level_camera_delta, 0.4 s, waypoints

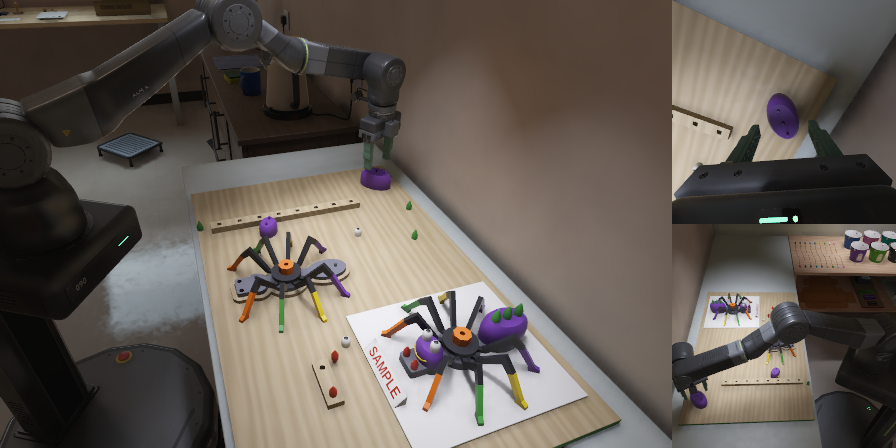R 120 513 1025, 0 100 0, 67 0 74, 69. Base. Camera 1399, 1 57 82, 100 -2 0

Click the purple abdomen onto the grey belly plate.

R500500500500469500500 B500500500
